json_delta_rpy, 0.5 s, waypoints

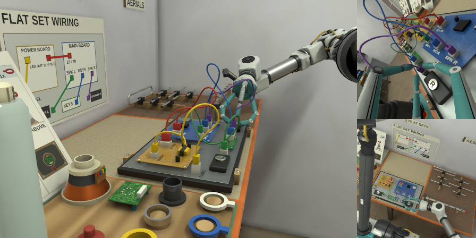R 421 -129 807, -1 91 -40, 14 -40 -91, 27, tips 0 -18 199, 20 12 200, -16 9 200. Base. Camera 315 671 1042, 32 -90 -29, -94 -34 1

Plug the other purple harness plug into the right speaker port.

{"arm": {"position": {"x": -0.1, "y": -59.5, "z": 70.7}, "rotation": {"roll": -4.7, "pitch": -0.1, "yaw": -0.1}, "grip": 0.44, "thumb": {"thumb_x": 0.0, "thumb_y": -34.2, "thumb_z": -1.0}, "index": {"index_x": 15.4, "index_y": 9.4, "index_z": 0.1}, "middle": {"middle_x": -20.5, "middle_y": 11.7, "middle_z": 0.1}}}
